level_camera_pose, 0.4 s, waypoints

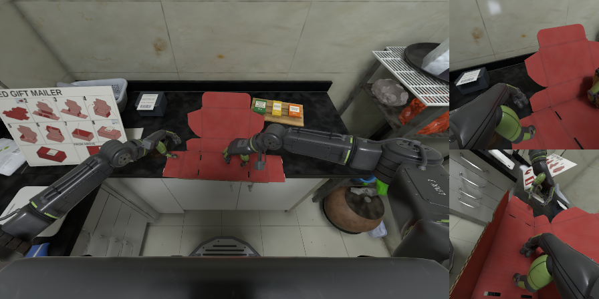R 46 601 357, -2 100 1, -94 -3 33, 42, tips 15 18 125, 24 75 125, 6 75 125, -10 40 66, -21 40 59. L -195 553 393, 51 85 10, -5 14 -99, 45, tips 15 -15 124, 23 -75 126, 6 -75 125, -10 -40 66, -21 -39 59. Base. Head 0 55. Camera 1412, 0 82 57, 100 0 0
R511650339498600501406497533042t500500500i500500500m500500500r500500500l500500500 L451638348551585510495514401045t500500500i500500500m500500500r500500500l500500500 B500500500 E500500

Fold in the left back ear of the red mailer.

R512653338496600501406496533044t504498501i500499500 L452644360565576505495511401028t501486498i500508499m500507498r500500499l500499500
